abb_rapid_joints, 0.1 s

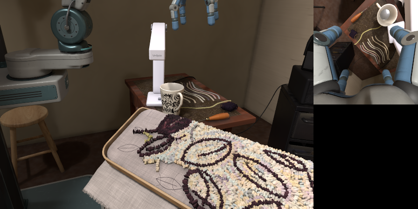R joints 14 4 10 83 0 77 -115, 613 -173 1114, 17 -6 -98, -10 99 -8, 141, tips 0 -79 157, 80 0 158, 0 80 158, -80 0 158. Torso joints 585. Camera 198 -918 1187, 31 85 -42, 94 -34 1
MoveAbsJ [14.2,4.3,9.8,82.9,0.4,77.2,-115.4], vmax, fine, tool0;
g_MoveTo 140.6;
Set_thumb [0.0,-79.4,157.4];
Set_index [80.2,0.0,157.6];
Set_middle [0.0,80.2,157.6];
Set_ring [-80.3,0.0,157.6];
Set_torso [585.2];

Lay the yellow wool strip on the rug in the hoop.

MoveAbsJ [14.0,3.9,17.3,81.6,0.6,72.6,-114.8], vmax, fine, tool0;
g_MoveTo 119.3;
Set_thumb [0.0,-66.7,157.4];
Set_index [68.5,0.0,157.6];
Set_middle [0.0,68.5,157.6];
Set_ring [-68.6,0.0,157.6];
